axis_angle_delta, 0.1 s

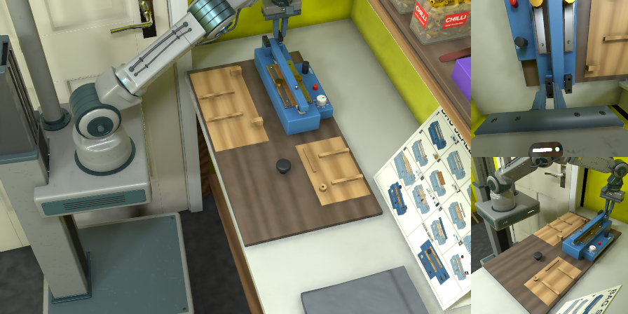R 617 334 146, -1 0 -100, -100 -10 1, 13. Camera 217 -1179 1383, 11 64 -76, 98 -17 0

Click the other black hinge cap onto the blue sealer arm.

position: 0.0 0.0 -0.3; rotation: 0.60 -0.34 0.72 0.7; gripper: 0.0
